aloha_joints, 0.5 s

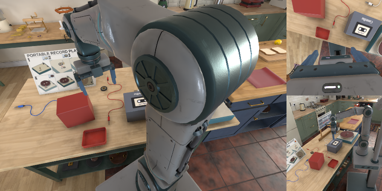R joints -1 -5 5 110 0 75 6, 410 40 378, 0 0 -100, 0 -100 0, 110. Torso joints 563. Base. Camera -9 107 735, 57 -37 -73, -55 -84 0
[-0.024, -0.088, 0.084, 1.921, 0.008, 1.308, 0.106, 1.00, 0.563, 0.000, 0.000, 0.000]

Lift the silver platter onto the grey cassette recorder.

[-0.025, -0.088, 0.086, 1.922, 0.008, 1.307, 0.108, 1.00, 0.563, 0.017, -0.001, -0.167]
